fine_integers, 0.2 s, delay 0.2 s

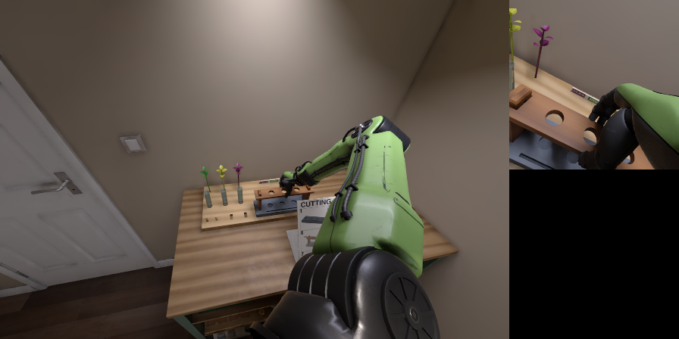R 398 -609 148, 11 10 -99, 75 -66 1, 48, tips 15 16 124, 24 79 126, 7 80 125, -10 43 56. Base. Head -49 40. Camera 106 -64 785, 51 -57 -64, -75 -66 0
39763,-60928,14820,-28053,-12805,-2156,4802,1526,1623,12436,2424,7862,12557,657,7986,12491,-1018,4286,5576,0,0,0,-8486,7006

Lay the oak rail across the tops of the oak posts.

39767,-60963,13992,-28052,-12814,-2169,3353,1915,4730,11638,2225,5547,12053,618,7005,12312,-1017,4294,5579,3,0,-3,-8484,7005
